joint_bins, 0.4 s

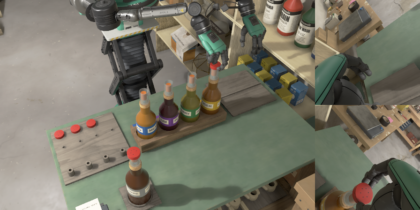R joints 98 -1 -85 61 67 -70 47, 584 137 292, 0 1 -100, 95 32 0, 34, tips 15 22 124, 24 71 126, 6 70 125, -10 43 56, -22 42 51. L joints 99 76 -91 107 -109 64 -140, 521 342 257, 0 -1 -100, -100 -7 0, 53, tips 15 -13 124, 24 -80 126, 7 -81 125, -10 -40 66, -22 -40 59. Torso joints 341. Base. Camera 1367 -437 1043, -65 27 -71, 41 91 -3

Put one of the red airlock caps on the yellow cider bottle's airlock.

126 129 121 130 129 134 132 50 128 128 128 128 128 128 128 128 128 128 128 128 128 128 128 127 128 127 127 128 127 128 140 128 128 128 128 128 128 128 128 128 128 128 128 128 128 128 129 128 128 128
